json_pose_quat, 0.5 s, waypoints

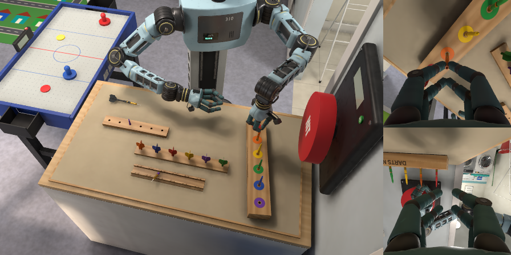R 393 -50 120, 34 93 -13, -94 33 -7, 16, tips 18 -16 131, 19 17 131, -19 16 131, -19 -16 131. L 549 73 138, 0 2 -100, 46 -89 -2, 0, tips 19 8 130, 19 -8 131, -19 -6 130, -19 4 130. Base. Camera 1230 -305 1142, -58 9 -81, 16 99 0
{"right": {"position": [0.393, -0.050, 0.120], "rotation": [0.554, -0.454, 0.600, 0.357], "gripper": 0.016, "thumb": [0.018, -0.016, 0.131], "index": [0.019, 0.017, 0.131], "middle": [-0.019, 0.016, 0.131], "ring": [-0.019, -0.016, 0.131]}, "left": {"position": [0.549, 0.073, 0.138], "rotation": [0.008, -0.972, -0.236, 0.000], "gripper": 0.000, "thumb": [0.019, 0.008, 0.130], "index": [0.019, -0.008, 0.131], "middle": [-0.019, -0.006, 0.130], "ring": [-0.019, 0.004, 0.130]}, "base": [0.000, 0.000, 0.000]}

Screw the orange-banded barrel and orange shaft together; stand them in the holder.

{"right": {"index": [0.019, 0.016, 0.131], "middle": [-0.019, 0.015, 0.131]}, "left": {"position": [0.550, 0.072, 0.121], "rotation": [0.007, -0.972, -0.236, -0.004], "thumb": [0.019, -0.004, 0.124], "index": [0.019, 0.015, 0.117], "middle": [-0.019, 0.013, 0.118], "ring": [-0.019, -0.015, 0.118]}}
